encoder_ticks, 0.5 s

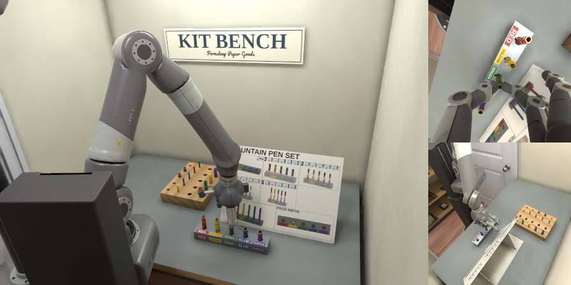R joints 24 25 -29 132 24 32 -98, 317 -303 95, 6 0 -100, 99 16 6, 4, tips 0 -14 174, 30 95 176, 0 12 177, -30 94 176. Torso joints 798. Base. Camera -603 -365 875, 89 10 -45, 8 -100 -6
2326,2329,1713,3554,2325,2410,932,4,0,-14,174,30,95,176,0,12,177,-30,94,176,798,0,0,2048

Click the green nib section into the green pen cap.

2324,2327,1710,3554,2322,2412,935,10,0,-18,175,30,95,176,0,16,177,-30,95,176,798,0,0,2048
